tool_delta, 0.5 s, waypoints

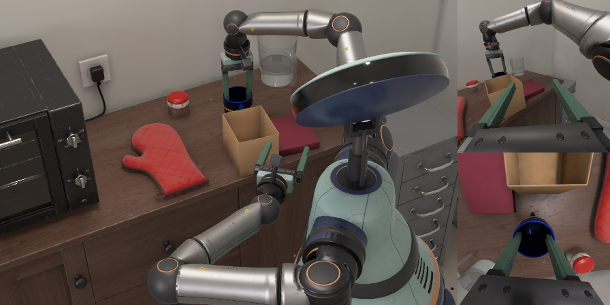R -9 1198 1743, -1 100 -1, -98 -1 -21, 52. L 108 1136 1427, 27 4 96, 96 -1 -27, 80. Camera 2086, -2 62 78, 100 3 0

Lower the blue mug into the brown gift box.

R501500467500500500528
